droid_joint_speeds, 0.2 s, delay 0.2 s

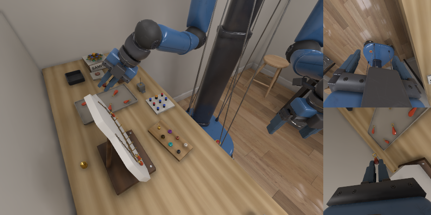R joints 30 -3 118 -28 -82 -37, 400 -521 176, 19 -65 -73, 2 75 -66, 13. L joints -18 8 106 0 -114 18, 451 96 121, 0 0 -100, 0 -100 0, 94. Torso joints 802. Base. Camera 773 -291 509, -67 -6 -74, -13 99 4

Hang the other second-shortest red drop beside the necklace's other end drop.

[-0.44, -0.34, 0.09, -0.46, 0.42, -1.04, 1.00, 0.00, 0.00, 0.00, 0.00, 0.00, 0.00, 0.00, 0.000, 0.000, 0.000, 0.00]
